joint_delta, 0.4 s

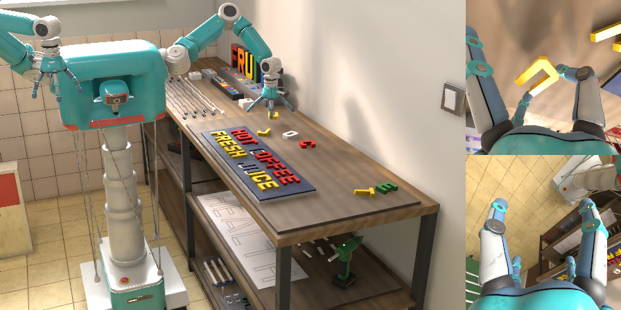R joints 141 70 -111 113 -47 83 147, 358 -217 324, 0 0 -100, 0 100 0, 126, tips 0 -73 123, 72 0 123, 0 72 123, -72 0 123. L joints 60 134 -105 110 -67 49 -45, 138 659 61, 1 0 -100, 94 -34 1, 55, tips 0 34 124, 98 0 106, 0 -35 123, -98 0 106. Torso joints 439. Base. Camera 2191 -264 844, -86 31 -40, 35 94 -2

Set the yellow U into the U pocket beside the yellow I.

L523412614547426572573485t500490497i500500500m500515496r500500500 B500500500
